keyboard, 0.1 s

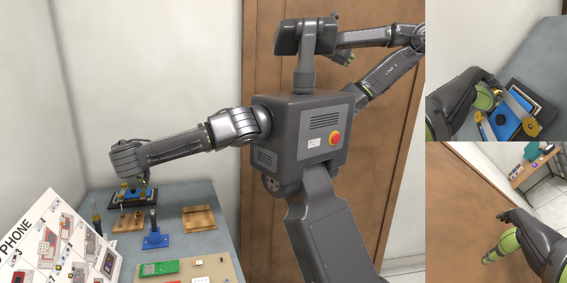R 515 -8 1129, 9 14 98, 97 20 -12, 96, tips 15 -12 123, 21 106 124, 4 106 125, -13 107 122, -28 104 102. L -322 520 1006, -2 100 1, -22 0 -98, 13, tips 15 -33 123, 24 -59 125, 6 -64 126, -10 -43 56, -22 -42 51. Base. Camera 578, -1 32 95, 100 2 0

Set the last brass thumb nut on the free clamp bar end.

L> w1 e10 x13 middle 0 2 -1
